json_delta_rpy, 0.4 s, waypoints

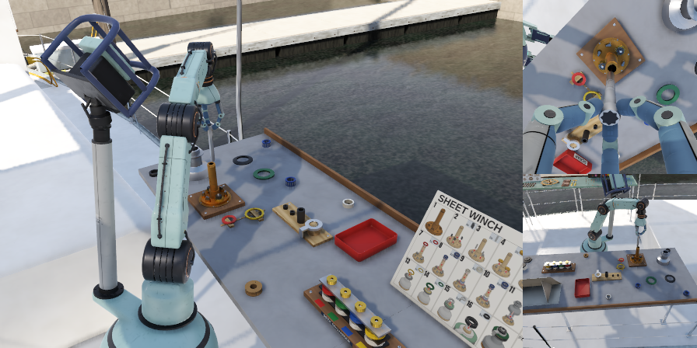R 403 235 322, 0 0 -100, 100 -3 0, 17, tips 0 -17 146, 14 8 145, -14 8 146. Base. Camera -633 -838 941, 67 56 -49, 61 -79 -5

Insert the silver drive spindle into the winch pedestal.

{"arm": {"position": {"x": -1.3, "y": 11.2, "z": -1.8}, "rotation": {"roll": 0.8, "pitch": -0.1, "yaw": 0.0}, "grip": 0.01, "thumb": {"thumb_x": 0.0, "thumb_y": 20.6, "thumb_z": -11.7}, "index": {"index_x": -23.4, "index_y": -13.1, "index_z": -16.5}, "middle": {"middle_x": 25.2, "middle_y": -16.7, "middle_z": -18.0}}, "base": {"forward": 0.1, "left": -0.1, "turn_left": 0.0}}
